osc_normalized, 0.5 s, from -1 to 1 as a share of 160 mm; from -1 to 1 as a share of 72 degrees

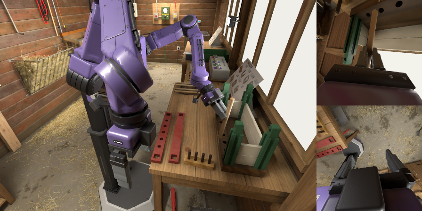R 367 -460 327, 0 0 -100, 0 -100 0, 94. L 572 -3 199, 67 -43 -61, 51 86 -4, 17. Base. Camera 505 -679 638, -30 80 -53, 94 34 -2

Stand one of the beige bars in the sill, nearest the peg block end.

[0.000, 0.000, 0.000, 0.000, 0.000, 0.000, -1.00, 0.091, -0.150, -0.106, 0.006, -0.009, 0.000, 1.00, 0.000, 0.000, 0.000]
